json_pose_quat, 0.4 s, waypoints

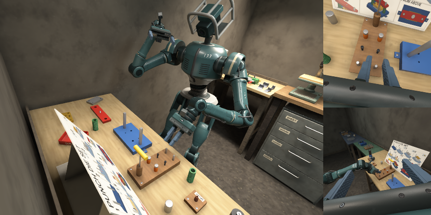R 356 -111 459, 66 72 -21, 75 -65 14, 110. L 608 170 98, 67 -16 -72, -22 -97 0, 24. Base. Camera 1111 440 594, -72 -48 -50, -60 79 11
{"right": {"position": [0.356, -0.111, 0.459], "rotation": [0.208, -0.689, -0.363, -0.592], "gripper": 0.110}, "left": {"position": [0.608, 0.170, 0.098], "rotation": [0.043, 0.922, -0.105, 0.370], "gripper": 0.024}, "base": [0.000, 0.000, 0.000]}

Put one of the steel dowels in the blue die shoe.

{"left": {"position": [0.610, 0.166, 0.043], "rotation": [0.037, 0.925, -0.095, 0.367]}}
